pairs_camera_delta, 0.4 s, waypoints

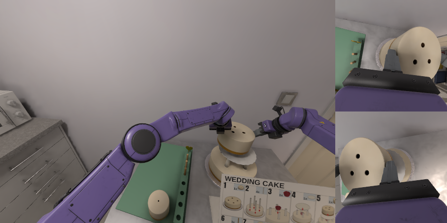R 459 118 628, -16 44 88, 98 17 10, 0. L 275 104 647, 30 47 83, 95 -5 -32, 0. Base. Camera 720, 0 -86 -50

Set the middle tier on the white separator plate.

R: position x=-9 y=-7 z=-6 rotation rx=+0.7 ry=-1.1 rz=+0.9 | L: position x=+3 y=-4 z=-7 rotation rx=+0.2 ry=+2.0 rz=-0.4 | base forward=+0 left=+0 turn_left=-1.1
